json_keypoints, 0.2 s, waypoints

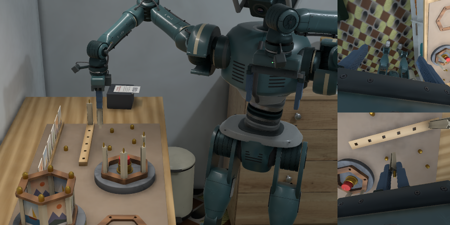R 182 -564 181, 0 0 -100, -91 -42 0, 14. L 486 113 439, 0 0 -100, 0 -100 0, 110. Base. Camera 1663 298 934, -84 -33 -42, -38 93 2
{"right": {"points": [182.6, -563.3, 300.7, 197.7, -556.5, 180.6, 167.3, -570.8, 180.7]}, "left": {"points": [486.3, 113.0, 559.1, 486.5, 48.0, 439.1, 486.4, 178.0, 439.1]}, "base": [0.0, 0.0, 0.000]}

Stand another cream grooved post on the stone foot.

{"right": {"points": [212.8, -518.6, 309.7, 226.5, -512.1, 189.7, 199.5, -524.8, 189.6]}, "left": {"points": [486.2, 113.0, 559.2, 486.4, 48.0, 439.2, 486.3, 178.0, 439.1]}, "base": [0.1, 0.1, 0.000]}
